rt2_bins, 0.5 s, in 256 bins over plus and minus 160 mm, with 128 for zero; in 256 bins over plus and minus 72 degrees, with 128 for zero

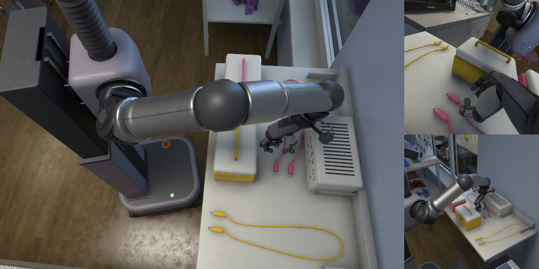R 447 -255 53, 1 -43 -90, -94 31 -15, 12, tips 14 22 90, 14 57 92, 5 36 63, -8 34 55. Base. Camera 227 -485 746, 3 42 -91, 99 -17 -4

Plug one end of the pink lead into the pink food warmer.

0 128 116 104 131 138 155 217 128 128 128 128 128 128 128 128 128 128 128 128 128 128 128
